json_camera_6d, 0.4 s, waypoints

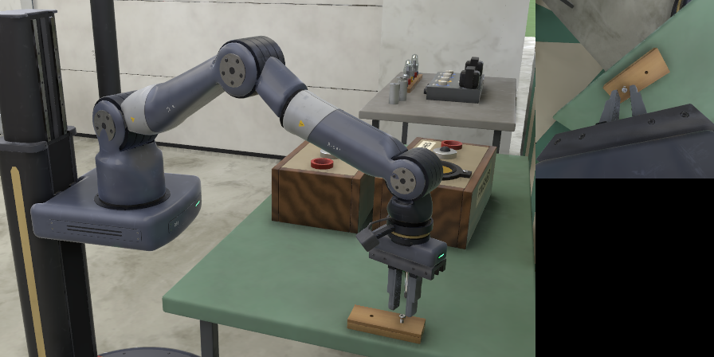R 218 204 991, 0 94 34, -74 -23 63, 20. Base. Camera 575, 0 -94 -33
{"arm": {"position": [0.218, 0.204, 0.991], "rotation": [-0.671, 0.248, -0.699, -0.741, -0.225, 0.632], "gripper": 0.020}, "base": [0.000, 0.000, 0.000]}

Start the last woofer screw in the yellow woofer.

{"arm": {"position": [0.219, 0.217, 0.994], "rotation": [-0.671, 0.249, -0.698, -0.741, -0.226, 0.632], "gripper": 0.020}, "base": [0.000, 0.000, 0.000]}
